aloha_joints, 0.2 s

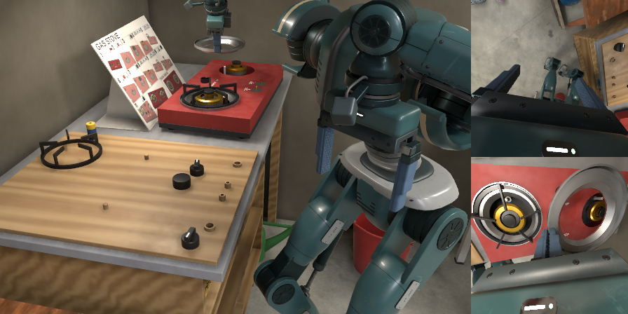R joints 70 137 -67 116 -88 95 13, 108 -608 219, -13 -23 -97, -50 -83 26, 3. L joints 119 70 -89 127 -64 106 -107, 315 272 269, 0 0 -100, 22 -98 0, 110. Torso joints 350. Base. Camera 699 643 586, -41 -78 -48, -89 46 0
[2.078, 1.220, -1.558, 2.214, -1.124, 1.846, -1.865, 1.00, 1.218, 2.383, -1.163, 2.033, -1.532, 1.656, 0.234, 0.03, 0.350, 0.000, 0.000, 0.000]

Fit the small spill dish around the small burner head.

[2.080, 1.219, -1.556, 2.212, -1.121, 1.848, -1.864, 1.00, 1.261, 2.404, -1.233, 1.892, -1.590, 1.663, 0.173, 0.00, 0.349, 0.000, 0.000, 0.000]
